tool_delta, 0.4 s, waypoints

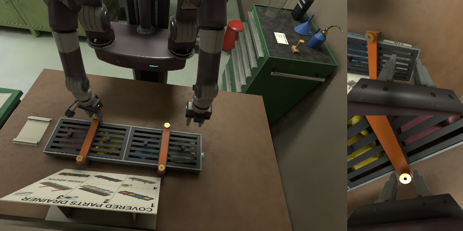R -313 736 439, 0 100 -1, -95 0 32, 39. L 143 656 377, 0 100 0, 100 0 -8, 42. Base. Camera 812, 7 85 53, 100 -8 0

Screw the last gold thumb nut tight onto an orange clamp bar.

R500500500500500500480 L500500500 B500500500
